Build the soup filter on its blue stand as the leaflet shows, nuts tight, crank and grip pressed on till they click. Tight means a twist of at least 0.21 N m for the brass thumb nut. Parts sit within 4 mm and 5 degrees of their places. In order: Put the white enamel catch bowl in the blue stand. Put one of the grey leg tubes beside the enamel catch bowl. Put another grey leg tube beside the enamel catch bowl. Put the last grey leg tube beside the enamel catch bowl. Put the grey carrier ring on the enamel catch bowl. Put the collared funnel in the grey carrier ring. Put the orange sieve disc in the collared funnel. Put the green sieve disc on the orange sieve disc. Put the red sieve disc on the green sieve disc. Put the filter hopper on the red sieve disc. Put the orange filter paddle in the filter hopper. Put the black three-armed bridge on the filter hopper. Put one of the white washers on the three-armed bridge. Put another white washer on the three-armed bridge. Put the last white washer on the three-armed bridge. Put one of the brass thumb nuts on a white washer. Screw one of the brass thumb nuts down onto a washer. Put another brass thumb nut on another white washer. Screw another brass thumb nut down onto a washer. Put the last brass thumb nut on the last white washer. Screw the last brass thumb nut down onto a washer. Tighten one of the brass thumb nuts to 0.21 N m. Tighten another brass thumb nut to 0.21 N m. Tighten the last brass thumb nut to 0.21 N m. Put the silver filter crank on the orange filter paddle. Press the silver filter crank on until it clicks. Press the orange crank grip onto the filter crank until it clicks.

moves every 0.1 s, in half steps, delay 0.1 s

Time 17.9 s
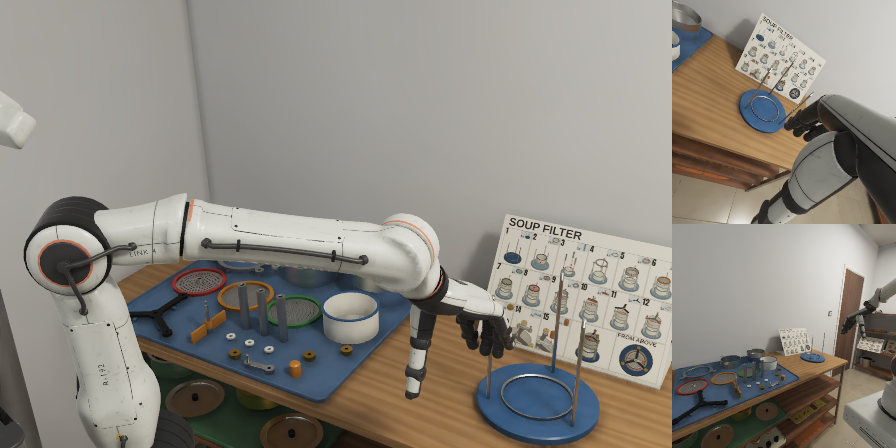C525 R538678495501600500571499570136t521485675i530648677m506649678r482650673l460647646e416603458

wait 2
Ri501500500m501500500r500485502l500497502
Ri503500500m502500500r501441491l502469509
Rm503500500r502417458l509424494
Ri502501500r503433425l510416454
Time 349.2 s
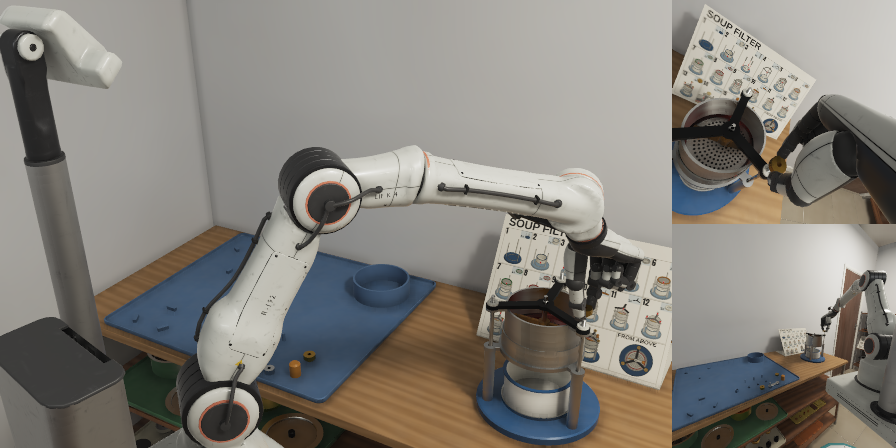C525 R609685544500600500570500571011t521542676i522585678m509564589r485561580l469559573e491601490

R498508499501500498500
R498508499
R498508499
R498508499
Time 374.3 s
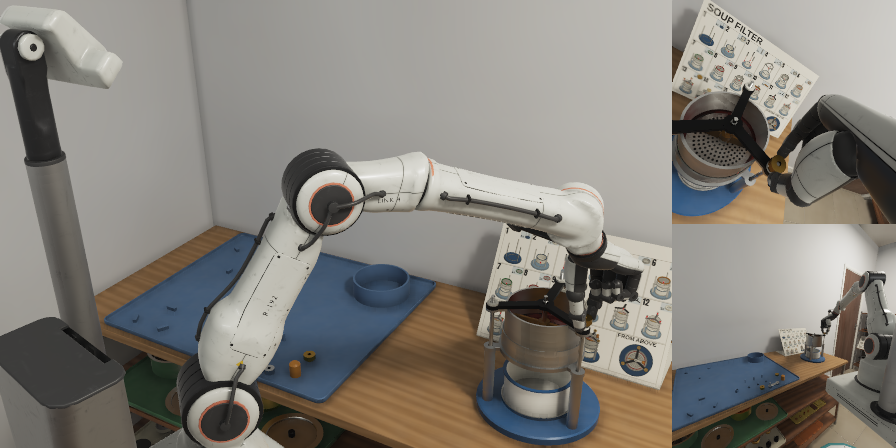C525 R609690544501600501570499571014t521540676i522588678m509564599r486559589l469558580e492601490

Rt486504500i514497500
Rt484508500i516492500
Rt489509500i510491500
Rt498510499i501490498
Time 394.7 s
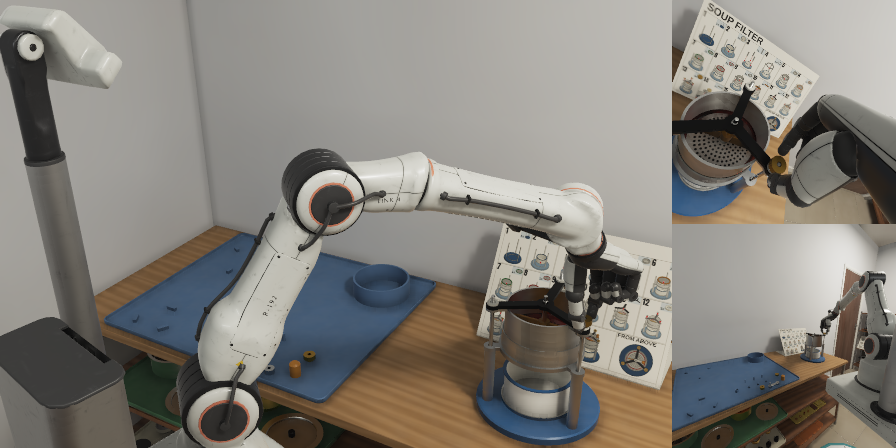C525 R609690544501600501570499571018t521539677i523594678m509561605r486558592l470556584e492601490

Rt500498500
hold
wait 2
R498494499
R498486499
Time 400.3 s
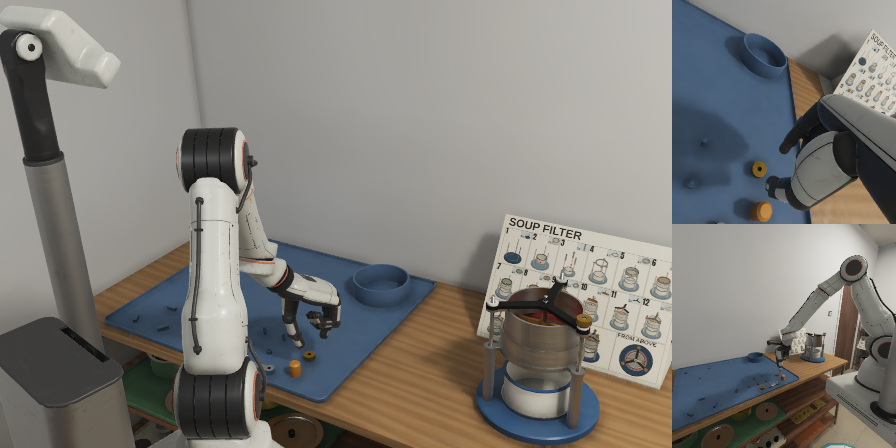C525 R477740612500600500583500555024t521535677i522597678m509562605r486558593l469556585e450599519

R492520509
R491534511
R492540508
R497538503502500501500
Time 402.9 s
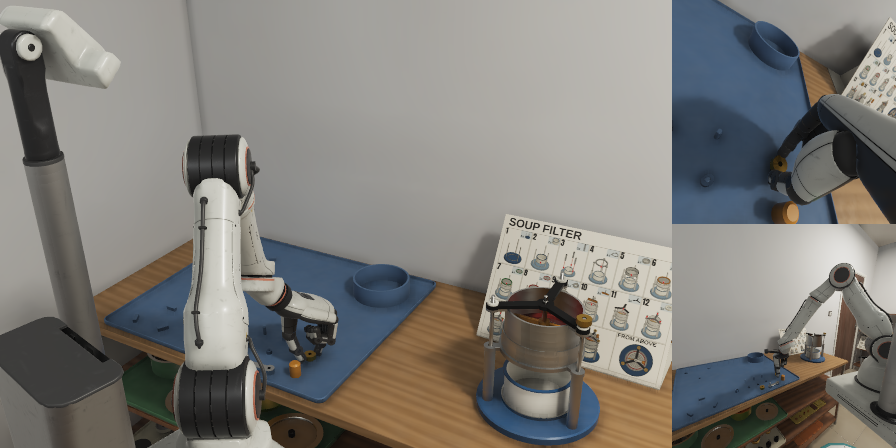C525 R475753614500600500583500555009t522544676i522587678m509562598r486558587l470557578e450606530

R501494498m500500496r500501496l500501497
R503490497m500500496r500501496l500501497
R506482496m500501496l500501497
R508474497r499502498l500501498
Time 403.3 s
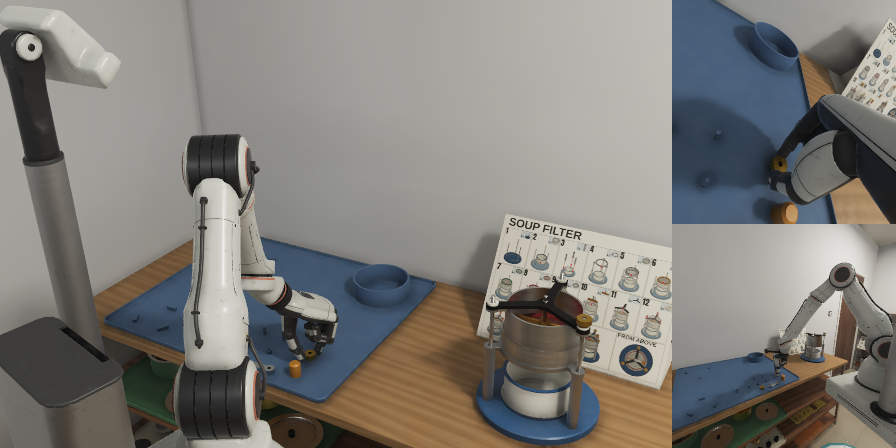C525 R476752614500600500583500555010t522544676i522587678m509562592r486559582l469559574e450605529

R527466492500498500500
R560458486500496500500
R588450481
R602444480499496502500
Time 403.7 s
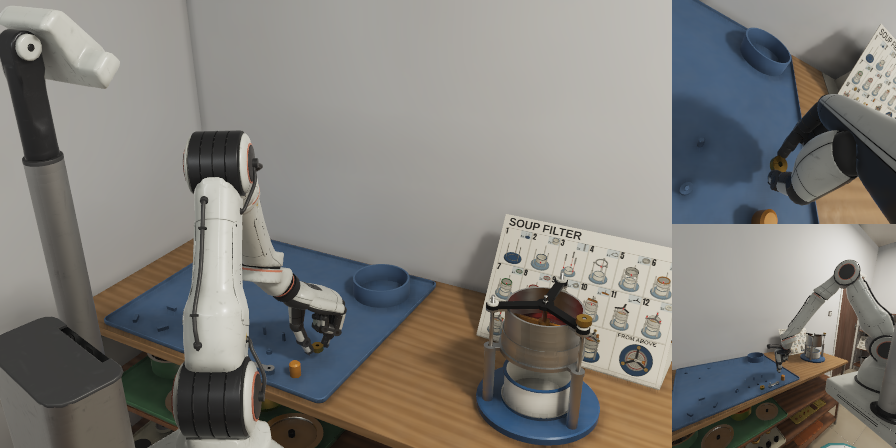C525 R483746613500600500583500556010t522544676i522587678m510563590r485560580l469560572e453602523

R610438477500494500500
R612436476
R610438477501496498500
R611438478499496497500
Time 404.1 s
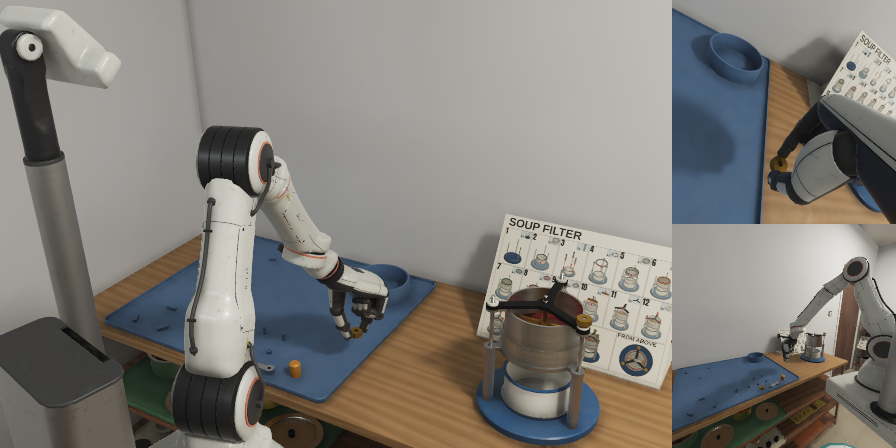C525 R509731608499600500580500559010t522544676i522587678m510563590r485560580l469560572e461596511

R610440477498496499500
R607438478500494500500
R607438478501494498500
R605440477501496498500
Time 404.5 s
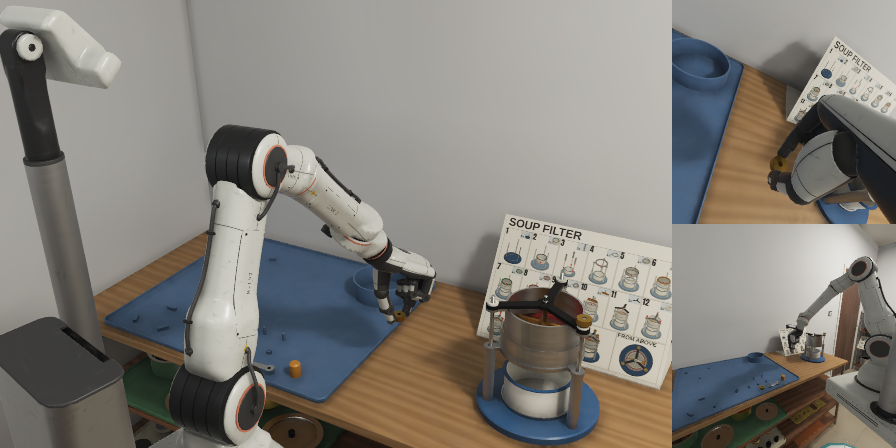C525 R530720604499600500578501562010t522544676i522587678m510563590r485560580l469560572e465595506

R608440476501496498500
R610438477499494497500
R610438477499494497500
R610438477501494498500
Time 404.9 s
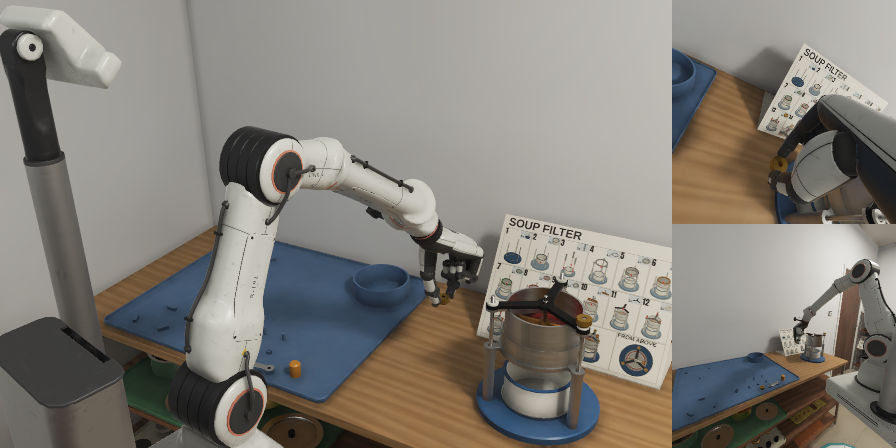C525 R557706599500600500575500566010t522544676i522587678m510563590r485560580l469560572e473597504

R612438476
R611438478501496498500
R607440478501494498500
R603442478501494498500
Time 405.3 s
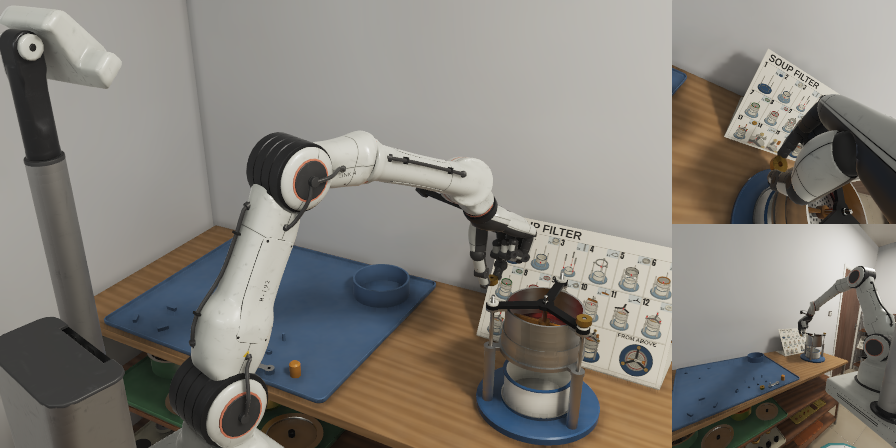C525 R578694595499600500573500568010t522544676i522587678m510563590r485560580l469560572e481600505

R593448481
R584456481501498498500
R570474484501498498500
R557492487
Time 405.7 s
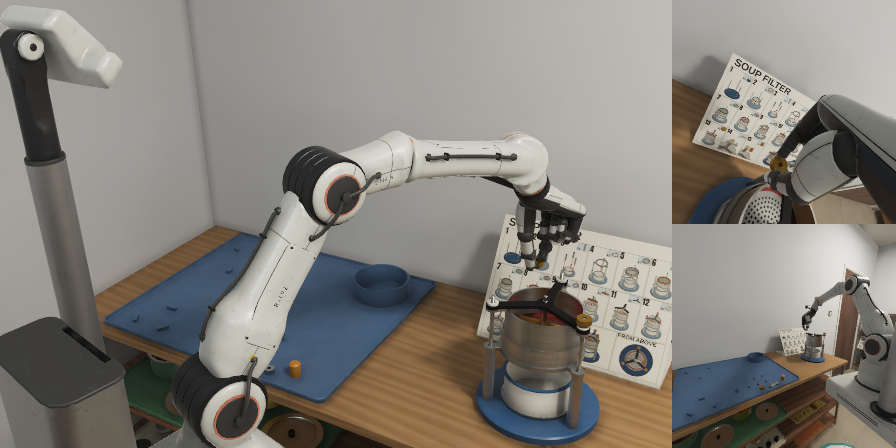C525 R601683590499600500570500571010t522544676i522587678m510563590r485560580l469560572e496609508

R545506491
R531510494501500498500
R518506494
R505502498
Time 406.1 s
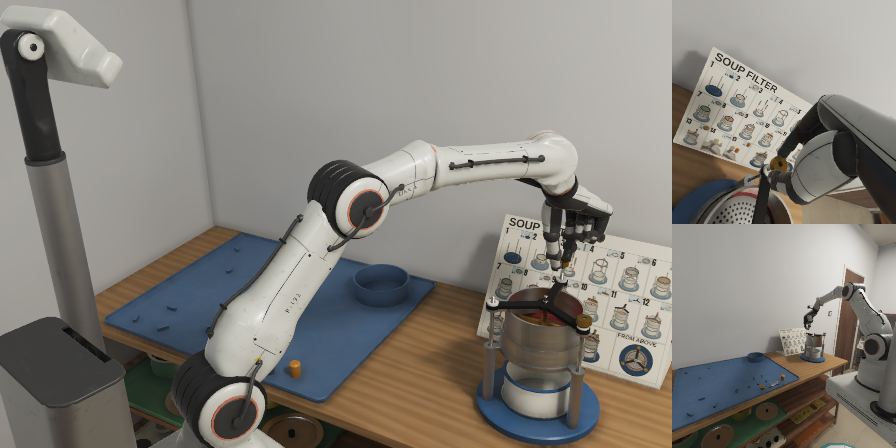C525 R610684589499600500570500571010t522544676i522587678m510563590r485560580l469560572e502613509

hold
hold
hold
hold
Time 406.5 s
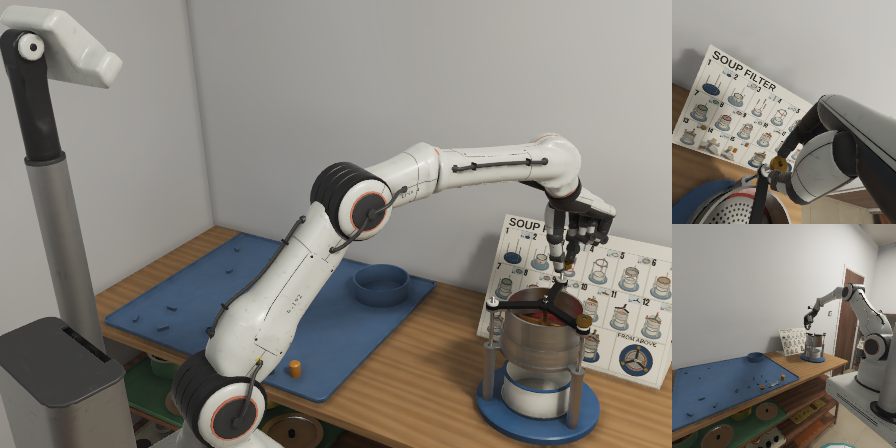C525 R611684589500600500570500571010t522544676i522587678m510563590r485560580l469560572e502613509

hold
R496496498
R496496500
hold
R498498499t500512497m500501499r500501499
hold
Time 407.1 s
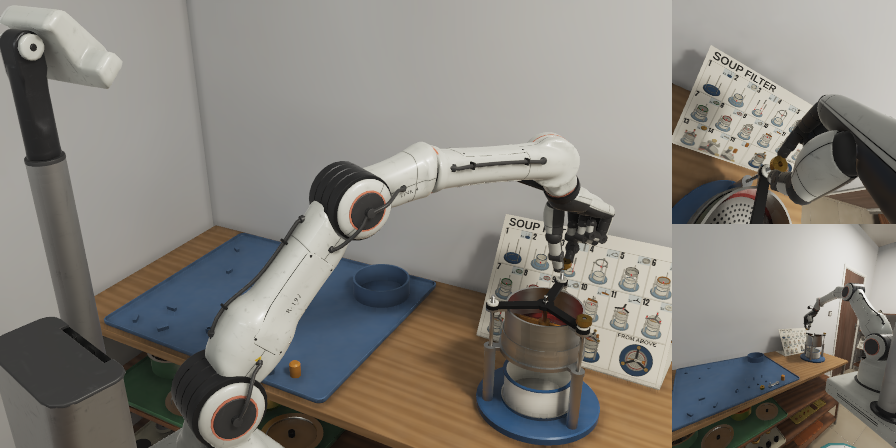C525 R611684589500600500570500571010t522544676i522587678m510563590r485560580l469560572e501613509

hold
R496500498
R494504498
R494506498501500498500
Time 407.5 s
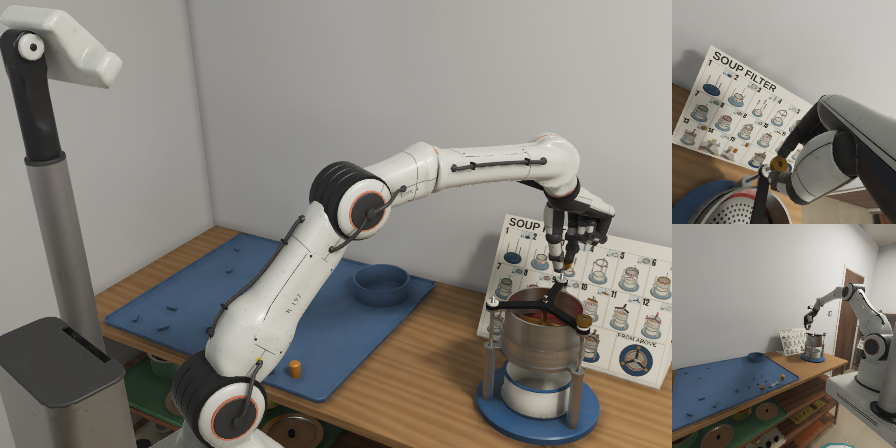C525 R610684589500600500570500571010t521544676i522587678m510564589r486561579l469560572e501613509

R496508498
R498508499
R498508499
R498508499
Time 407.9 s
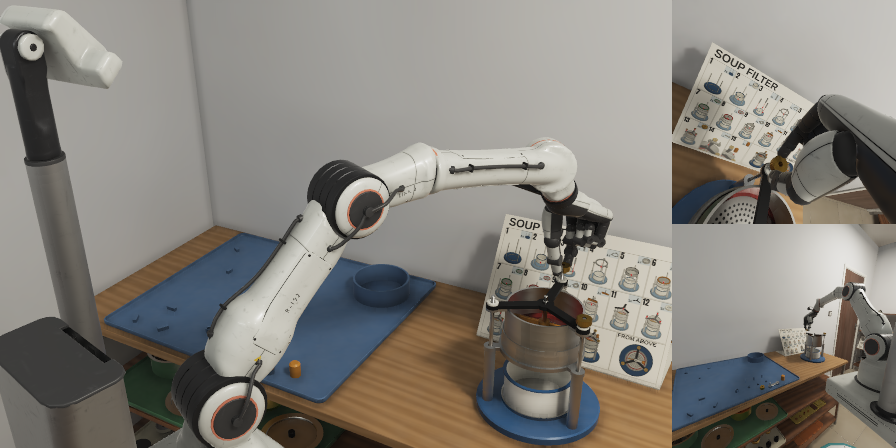C525 R610686589501600500570499571010t521544676i522587678m510564589r486561579l469560572e501613509

R498508499
R499510497
R499510497
hold
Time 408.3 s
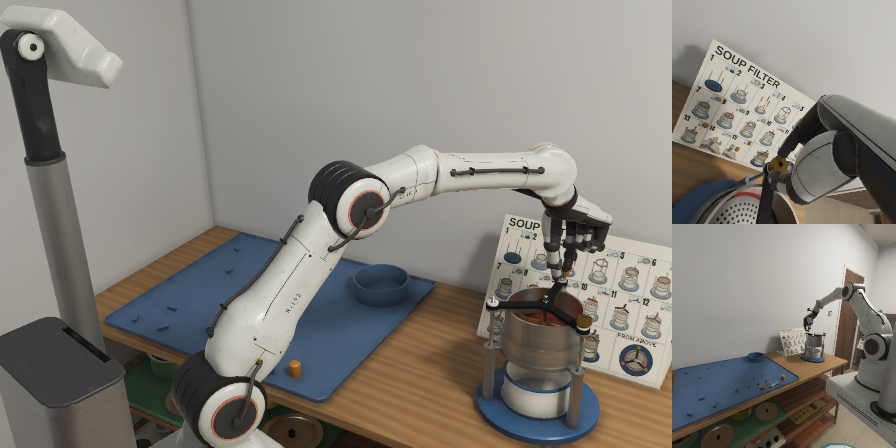C525 R610689589501600501570499571010t521544676i522587678m510564589r486561579l469560572e501613509

R498498499
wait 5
Rt501511497i502489497m500500501r500500501l500500501
Rt500499500i500501500m500500503r500499502l500499502
Rt499495500i500505500m500499504r500499503l501499503
Rt494496500i505504500m500500504r500499503l501499503
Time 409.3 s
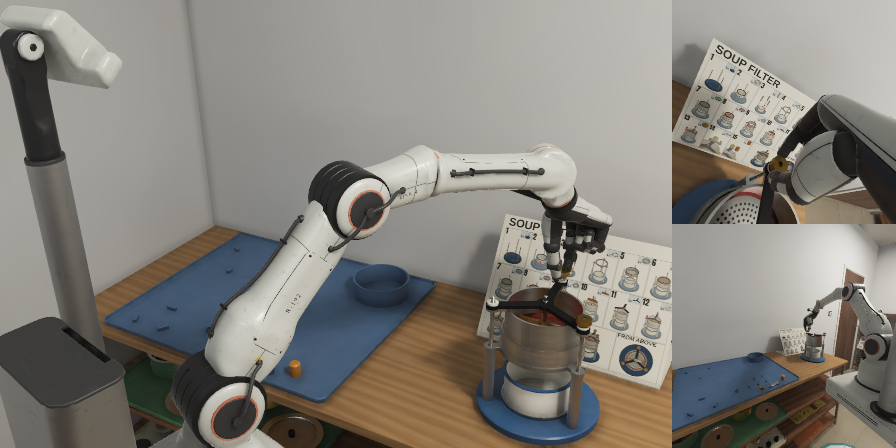C525 R610689589501600500570499571012t521543676i522588678m510564591r486560581l468559574e501613509

Rt488501500i512499500m500500503r500500503
Rt484507500i516494500m500500502r500500502l501500502
Rt486509500i513491500m500500502r500500502
Rt494509500i505491499m500500502l500500502
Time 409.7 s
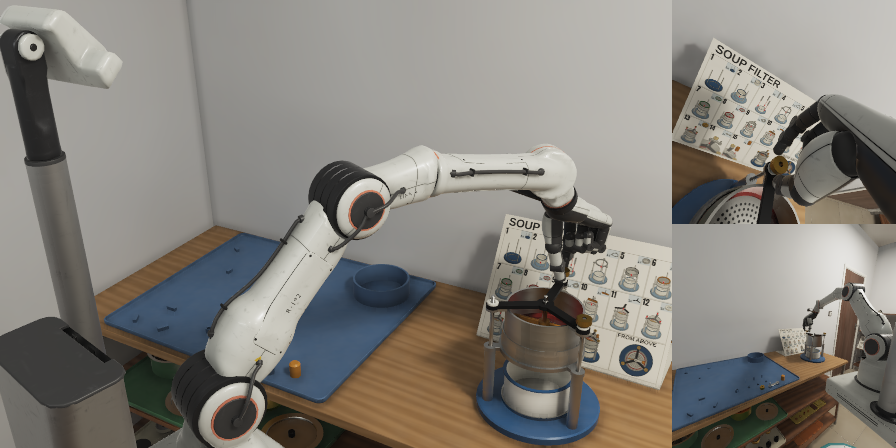C525 R610689589501600500570499571010t506544677i537587678m510564595r486560585l469558577e501613509

Rt504511499i497489498r500499501
Rt510513499i493487497m500500502r500499501
Rt512509499i494491497
Rt512508499i495492497r500500501
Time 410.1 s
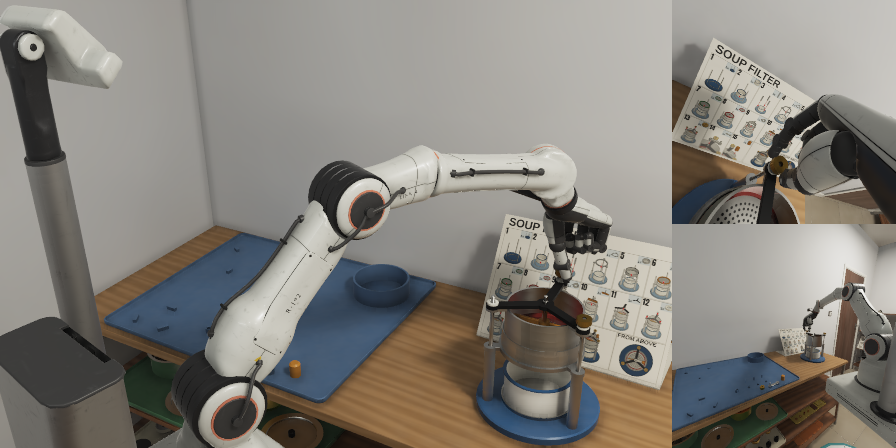C525 R610689589501600501570499571000t504551677i538579678m510564597r486559586l469558578e501613509

R499498497t513508499i495492497
Rt512509498i494492496l501500501
Rt513509497i493491495r500500501
Rt513510496i493491495m500500501
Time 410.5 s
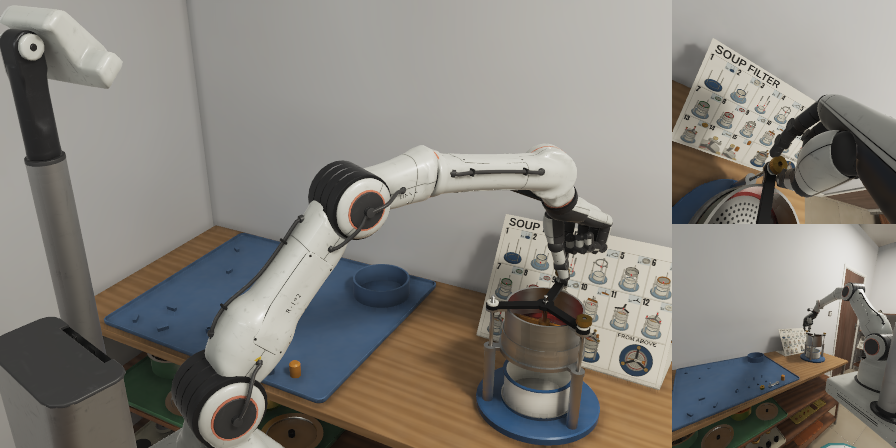C525 R610689589501600501570499571004t509548677i534583678m510564598r486559587l469558579e501613509

Rt513511496i493489495
Rt512513496i495488496
Rt510514496i496487496
Rt504500500i497501500
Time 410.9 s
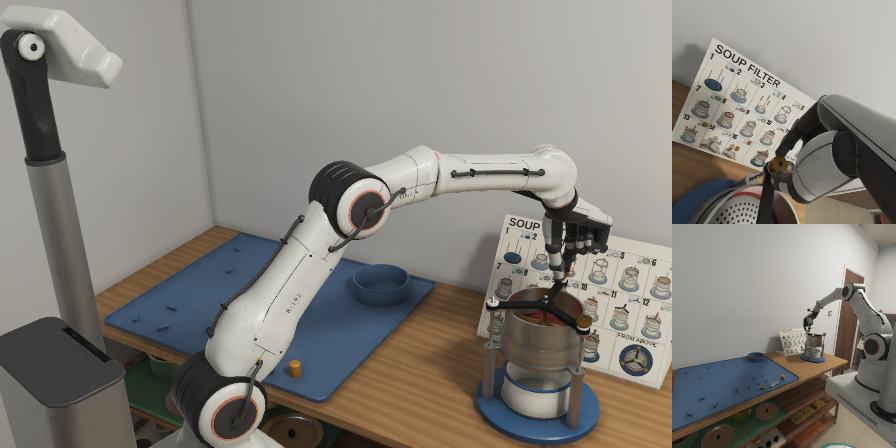C525 R610689589501600501570499571010t517544677i525586678m510564599r486559588l469558579e501613509

Rt502497500i499503500
Rt500496500i500504500
Rt497497499i503503499
Rt490500500i509500500
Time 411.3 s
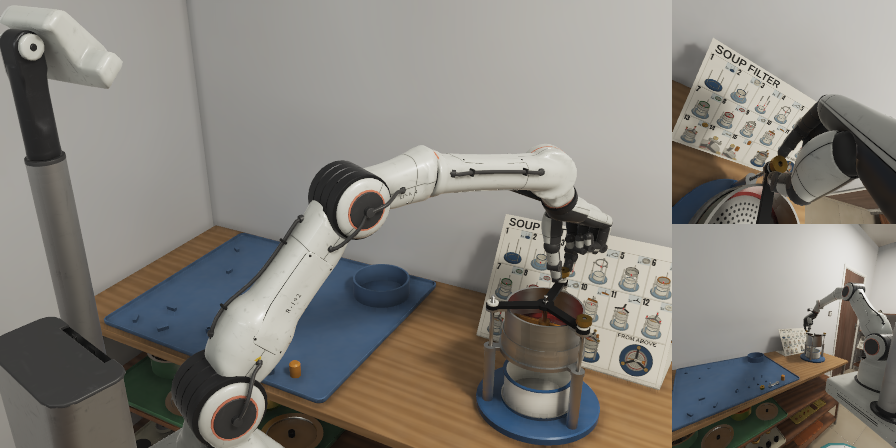C525 R610689589501600501570499571015t521541677i522590678m510564599r486559588l469558579e501613509

Rt485505500i515496500
Rt484509500i515492500
Rt491509499i508491499
Rt501510499i500490498
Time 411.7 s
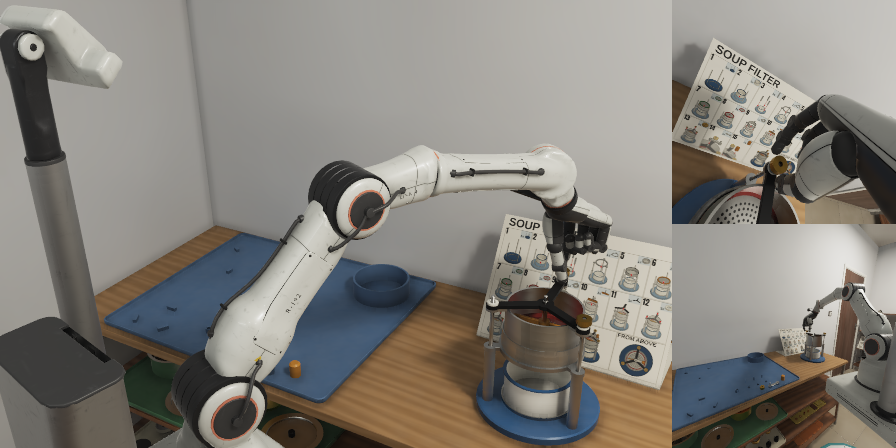C525 R610689589501600500570499571007t503546677i540585678m510564599r486559588l469558579e501613509

Rt508512499i494488497
Rt510512499i493488497
Rt512508500i495491498
Rt512507499i495492497
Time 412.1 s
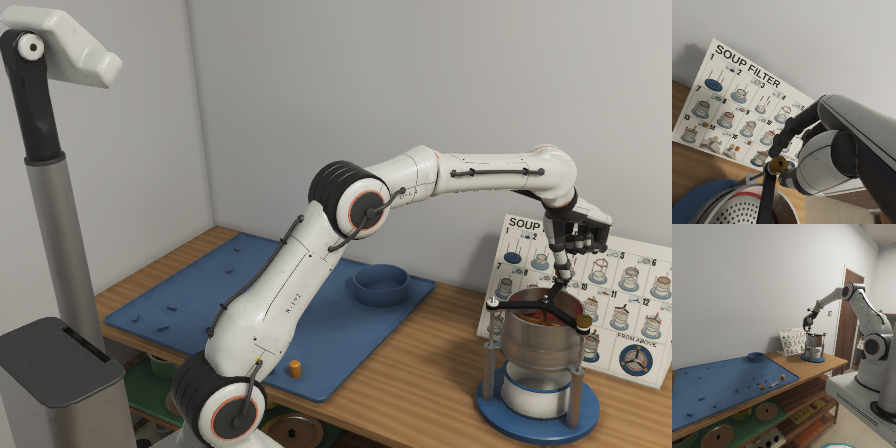C525 R610689589501600501570499571000t504552677i537579678m510564599r486559588l469558579e501613509

Rt513507498i495492496
Rt513508498i494492496
Rt513509497i493491496
Rt513511497i492490496
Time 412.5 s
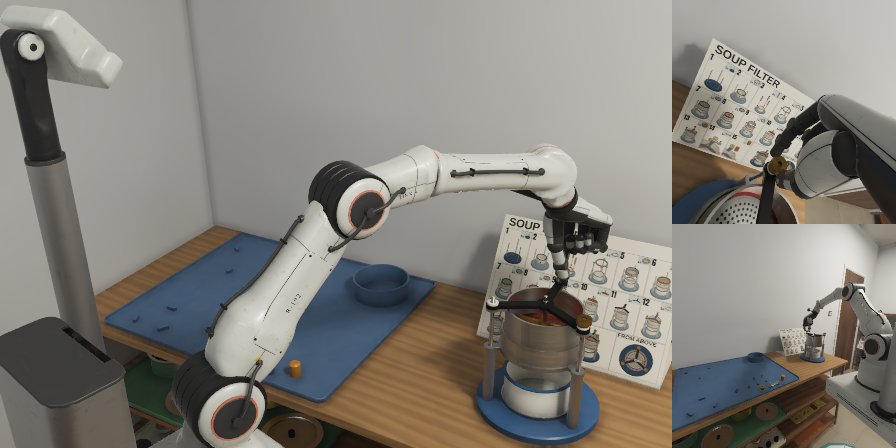C525 R610689589501600501570499571005t510547677i533583678m510564599r486559588l469558579e501613509

Rt513512496i493489495
Rt512513496
Ri498487496
Rt503499499i498502500
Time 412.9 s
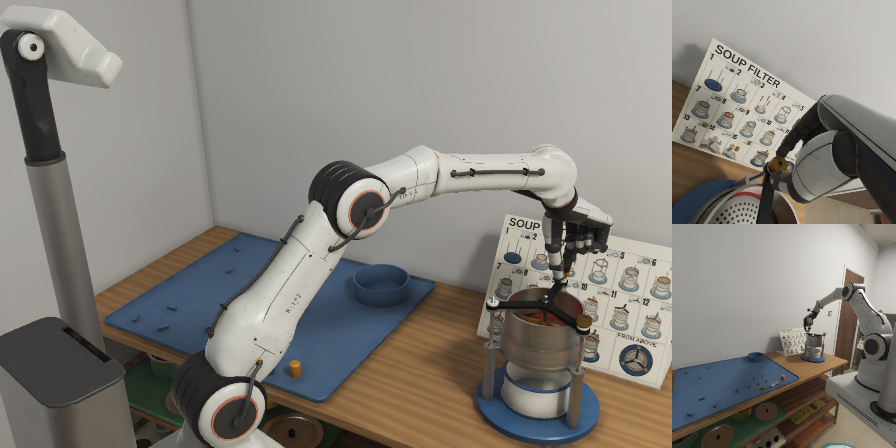C525 R610689589501600501570499571010t518544677i524587678m510564599r486559588l469558579e501613509

Rt501496500i499504500
Rt499496500i501504500
Rt493498500i506502500
Rt487503500i513498500
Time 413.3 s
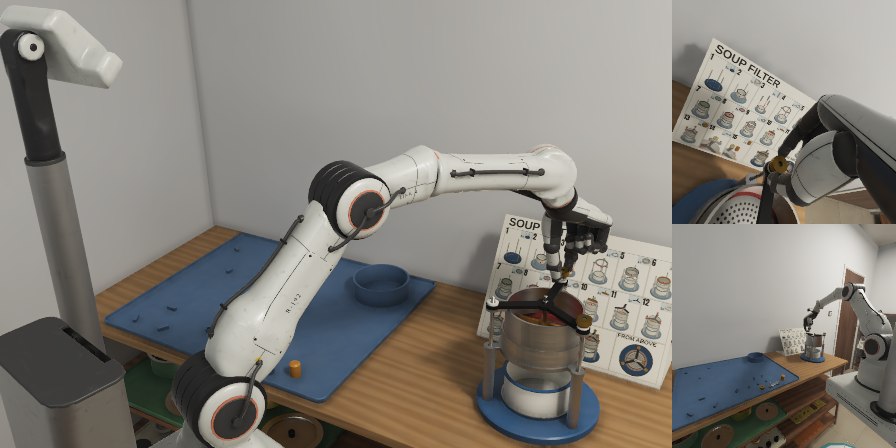C525 R610689589501600501570499571015t521540677i522590678m510564599r486559588l469558579e501613509

Rt484508500i516493500
Rt488510500i512491500
Rt496510499i503491499
Rt505511499i496489497
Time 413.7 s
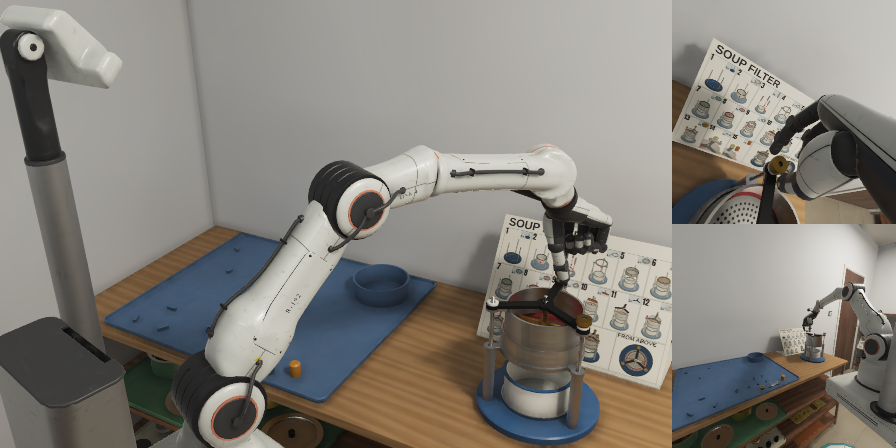C525 R610689589501600500570499571006t503547677i540585678m510564599r486559588l469558579e501613509

Rt510512498i493487496
R498498499t512507500i495491498
Ri495492497
Rt512507499i494492497
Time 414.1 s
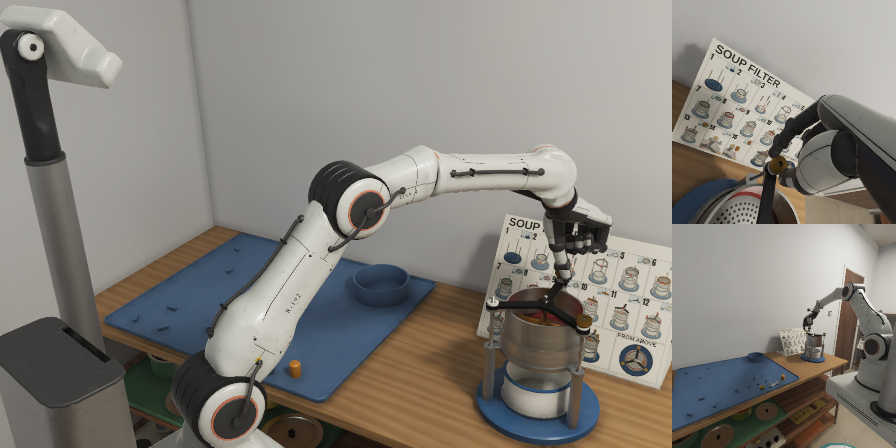C525 R610689589501600501570499571000t505552676i537579678m510564599r486559588l469558579e501613509

Rt513508498i494492496
Rt513509497i493491496
Rt514510496i493491495
Rt514511496i494490495
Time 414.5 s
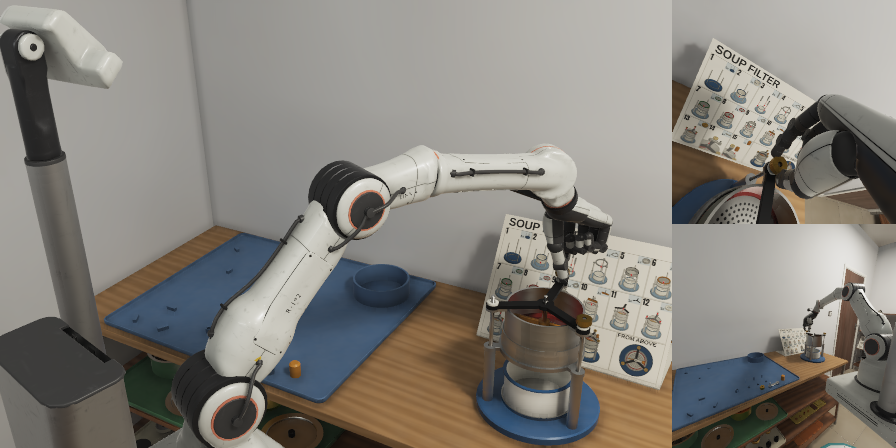C525 R610689589501600501570499571006t510547677i531584678m510564599r486559588l469558579e501613509

Rt513513496i495488496
Rt511514496
Rt505500500i497501500
Rt502497500i499503500
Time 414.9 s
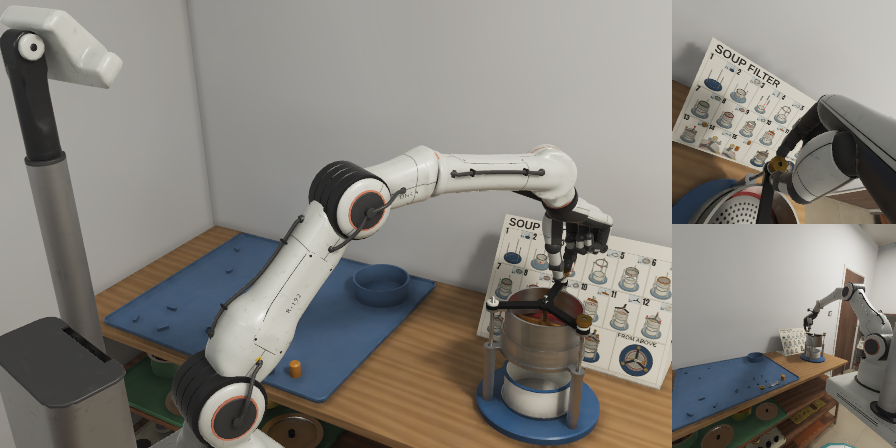C525 R610689589501600501570499571011t520544677i523587678m510564599r486559588l469558579e501613509

Rt501496499i500504499
Rt497497499i504502499
Rt489501500i510499500
Rt484506500i515495500
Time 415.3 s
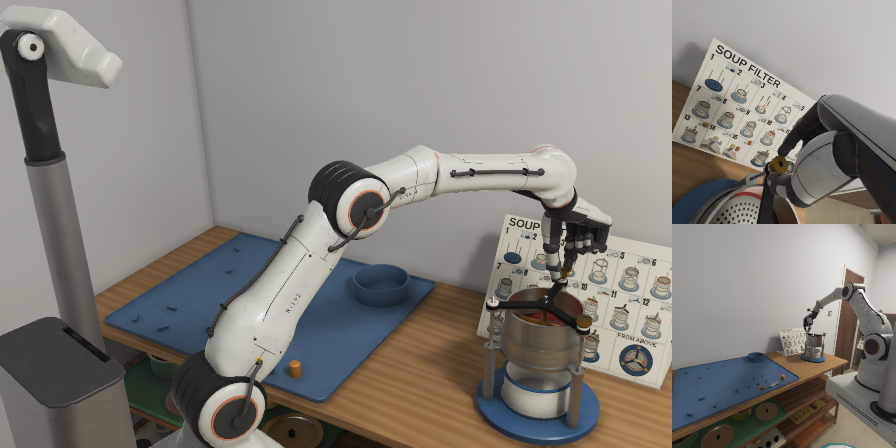C525 R610689589501600501570499571016t520540676i524591677m510564599r486559588l469558579e501613509

Rt485509500i514492500
Rt493509500i507492500
Rt502511500i498490499
Rt509513499i493487497
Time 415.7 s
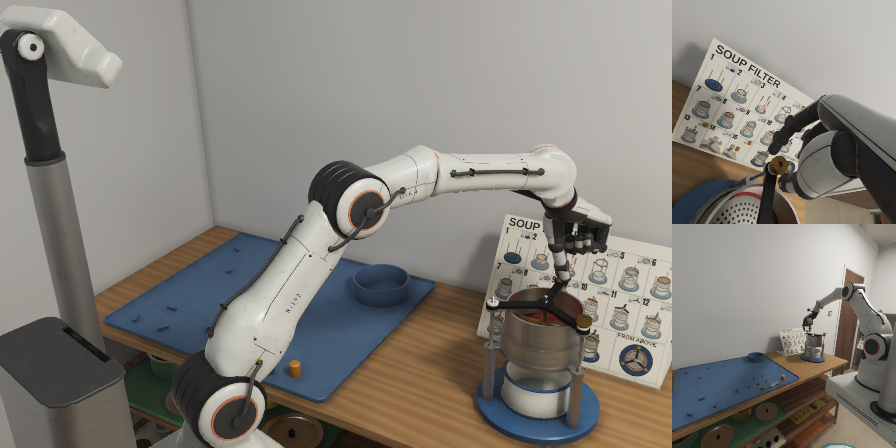C525 R610689589501600500570499571004t502548676i541583678m510564599r486559588l469558579e501613509

Rt510512498i493488496
Rt511507499i495492497
Rt512507499
Rt513507498i495492496
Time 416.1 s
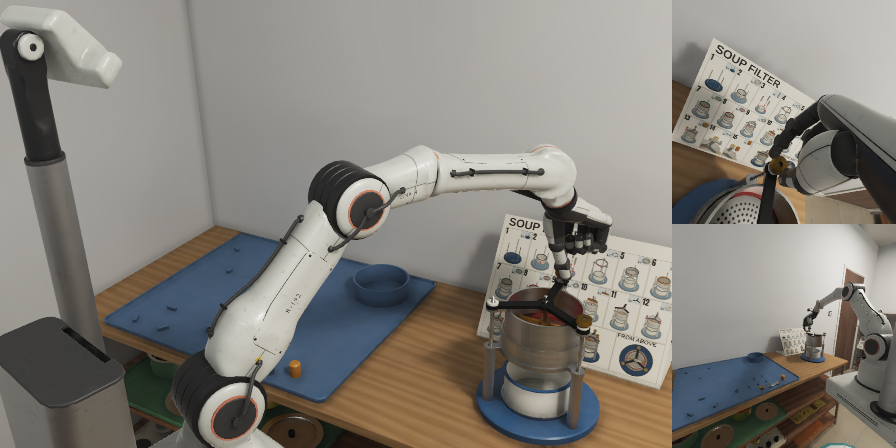C525 R610689589501600501570499571000t505551676i536580678m510564599r486559588l469558579e501613509

Rt514508498i494492496
Rt514509497i493491495
Rt514511497i493490496
Rt513512496i493489495
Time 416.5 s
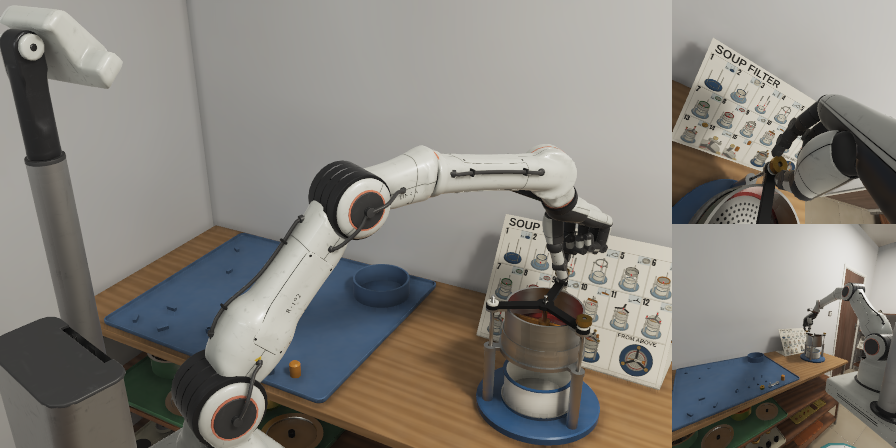C525 R610689589501600501570499571007t512546677i530585678m510564599r486559588l469558579e501613509

Rt512513496i495488496
hold
Rt502498500i499502500
Rt500495500i500505500
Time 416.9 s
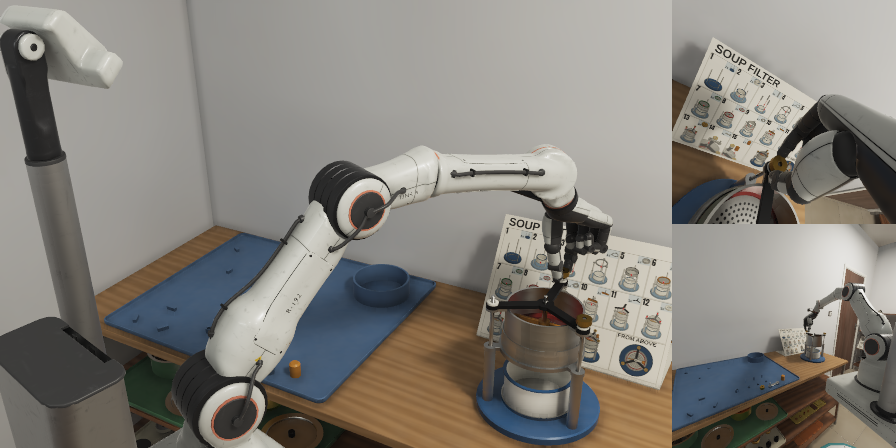C525 R610689589501600500570499571010t521544677i522587678m510564599r486559588l469558579e501613509

Rt498496500i502504500
Rt492499500i508501500
Rt485504500i513496500
Rt483508500i515492500
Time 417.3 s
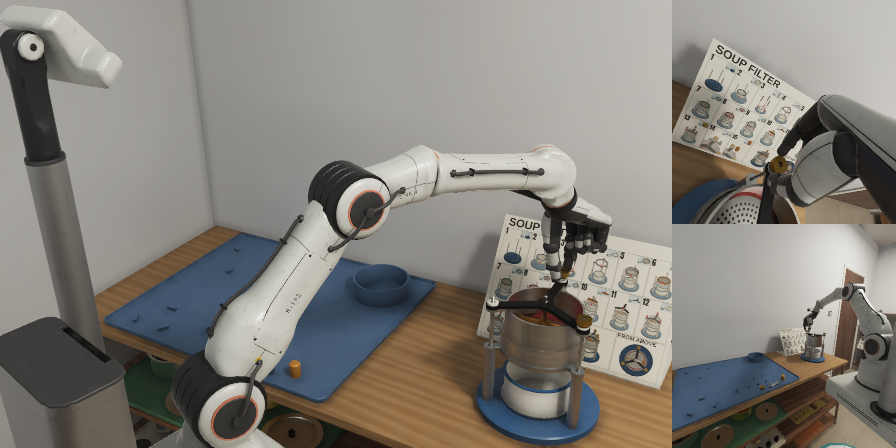C525 R610689589501600501570499571017t518540677i526591678m510564599r486559588l469558579e501613509

Rt489509499i510491499
Rt499510499i502491498
Rt507512499i495489497
Rt511513499i493487497
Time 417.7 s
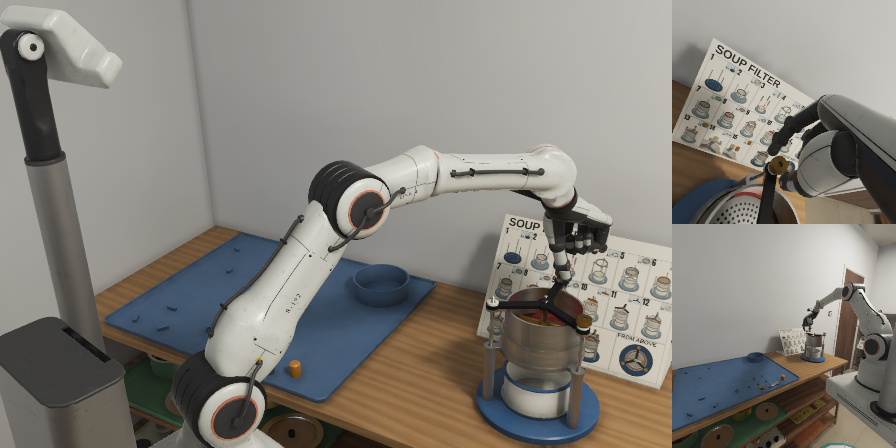C525 R610689589501600500570499571000t503550676i540580677m510564599r486559588l469558579e501613509

Rt512508500i495491498
Rt512508499i495492497
Rt512508498i494492496
Rt513509498i493492496
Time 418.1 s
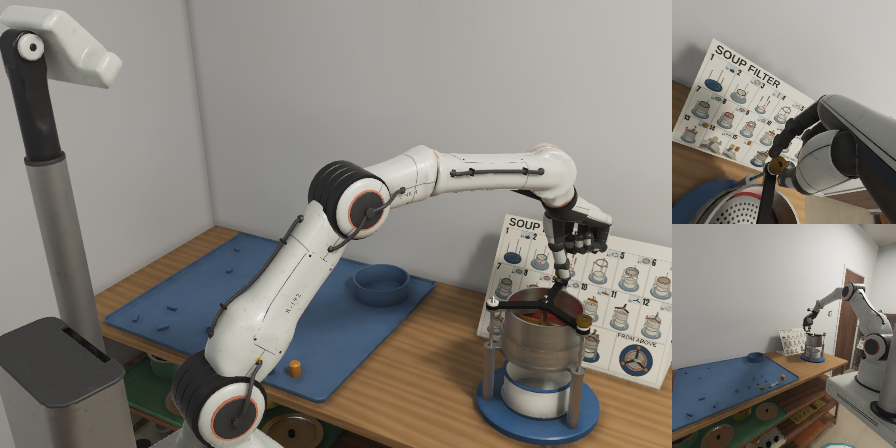C525 R610689589501600501570499571002t506549677i537580678m510564599r486559588l469558579e501613509

Rt514510497i493491496
Rt513511496i493490495
Rt513512496i494489496
Rt511513496i495488496
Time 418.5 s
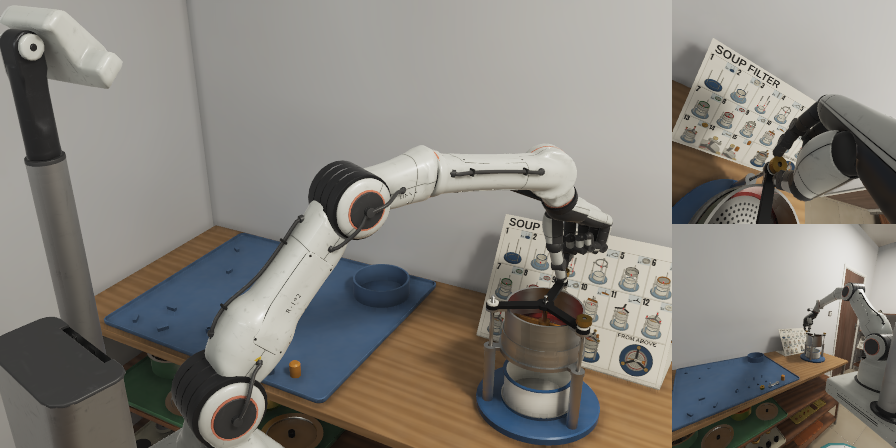C525 R610689589501600501570499571008t514545677i529585678m510564599r486559588l469558579e501613509

Rt509514496
Rt502499499i497501499
Rt500496499i499504499
Rt500496500i501505500
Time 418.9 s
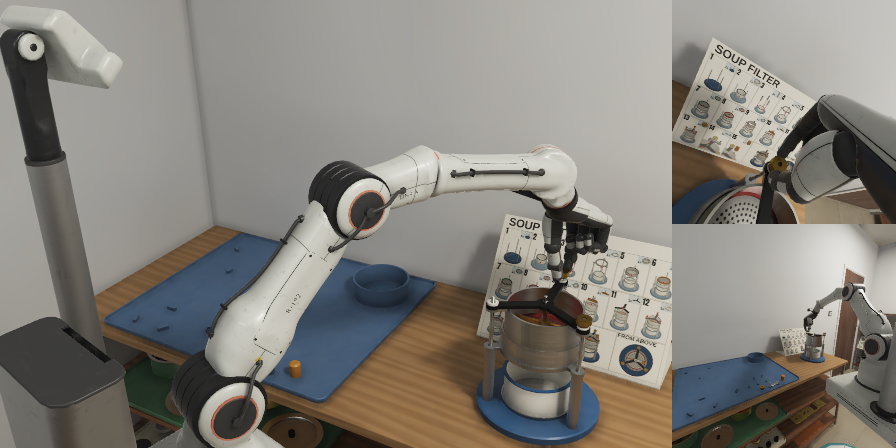C525 R610689589501600501570499571012t521542677i522588678m510564599r486559588l469558579e501613509

Rt495498500i505503500
R499498497t488502500i512498500
Rt483507500i515493500
Rt486509500i513491500
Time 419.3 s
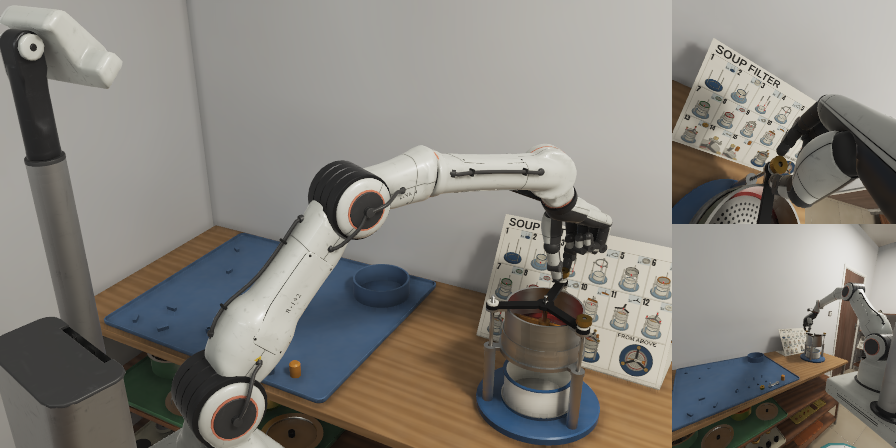C525 R610689589501600501570499571016t515540676i529591678m510564599r486559588l469558579e501613509

Rt495509500i505491500
R498498499t504511499i497490498
Rt510513498i493487496
Rt512508500i494491497
